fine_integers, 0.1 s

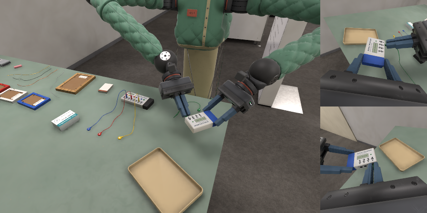R 959 100 932, 67 53 -52, 62 -79 -1, 5. L 947 188 932, 52 -62 -58, -77 -64 -1, 59. Camera 1445 188 1352, -73 -27 -62, -32 95 -3
95856,10021,93237,-23529,-8096,-13159,457,94715,18845,93157,22590,-10650,11666,5946

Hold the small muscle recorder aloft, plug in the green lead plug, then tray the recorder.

95424,9730,93243,-23484,-8052,-13244,0,94378,18479,93114,22344,-10923,11475,4501
